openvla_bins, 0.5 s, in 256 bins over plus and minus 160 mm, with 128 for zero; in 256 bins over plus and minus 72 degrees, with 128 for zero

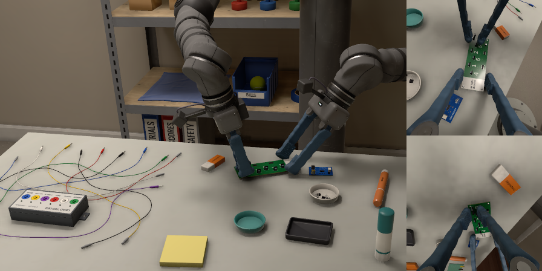R 88 67 1210, 32 82 47, -18 -44 88, 13. L 190 53 1238, -56 78 27, -19 -44 88, 48. Camera 644, -7 -89 -46

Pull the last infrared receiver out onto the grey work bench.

128 128 128 128 128 128 7 128 128 128 128 128 128 79
